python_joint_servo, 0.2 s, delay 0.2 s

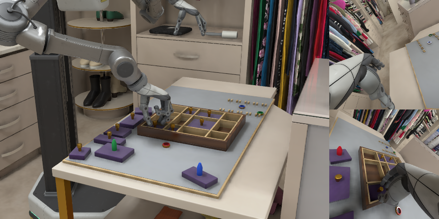R joints -34 59 -3 120 56 -36 -13, 336 -484 57, 1 0 -100, 90 44 1, 25, tips 15 31 134, 25 72 135, 7 73 136, -11 43 71. L joints 33 35 -58 140 12 -110 76, 475 105 242, 0 0 -100, -100 0 0, 104, tips 9 10 133, 25 -112 135, 6 -113 135, -11 -113 131. Torso joints 785. Base. Camera 367 -1716 563, 0 94 -35, 100 0 0
right.servo_j([-0.597, 1.023, -0.049, 2.102, 0.980, -0.625, -0.222])
right.gripper.move(0.025)
right.move_thumb(0.015, 0.031, 0.134)
right.move_index(0.025, 0.072, 0.135)
right.move_middle(0.007, 0.073, 0.136)
right.move_ring(-0.011, 0.043, 0.071)
left.servo_j([0.575, 0.617, -1.018, 2.449, 0.215, -1.913, 1.333])
left.gripper.move(0.104)
left.move_thumb(0.009, 0.010, 0.133)
left.move_index(0.025, -0.112, 0.135)
left.move_middle(0.006, -0.113, 0.135)
left.move_ring(-0.011, -0.113, 0.131)
torso.move(0.785)
base.move(0.000, 0.000, 0.000)

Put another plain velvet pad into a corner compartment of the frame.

right.servo_j([-0.623, 1.046, -0.017, 2.140, 0.987, -0.635, -0.199])
right.gripper.move(0.026)
right.move_thumb(0.015, 0.029, 0.134)
right.move_index(0.025, 0.071, 0.136)
right.move_middle(0.007, 0.071, 0.136)
right.move_ring(-0.011, 0.043, 0.072)
